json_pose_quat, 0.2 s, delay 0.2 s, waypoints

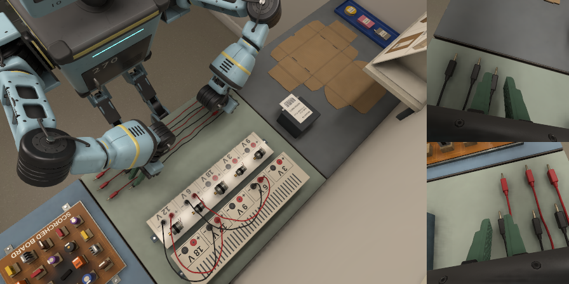R 425 -202 55, 3 -66 -75, -100 -3 -1, 19. L 407 278 56, -3 66 -75, 100 5 0, 19. Base. Camera 721 -186 923, -24 30 -92, 66 74 7
{"right": {"position": [0.425, -0.202, 0.055], "rotation": [0.244, 0.671, -0.651, 0.257], "gripper": 0.019}, "left": {"position": [0.407, 0.278, 0.056], "rotation": [0.254, -0.643, -0.681, -0.242], "gripper": 0.019}, "base": [0.000, 0.000, 0.000]}

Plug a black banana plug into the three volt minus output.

{"right": {"position": [0.423, -0.204, 0.036], "rotation": [0.254, 0.673, -0.645, 0.259]}, "left": {"position": [0.404, 0.279, 0.033], "rotation": [0.260, -0.645, -0.674, -0.248]}, "base": [-0.001, 0.000, 0.000]}
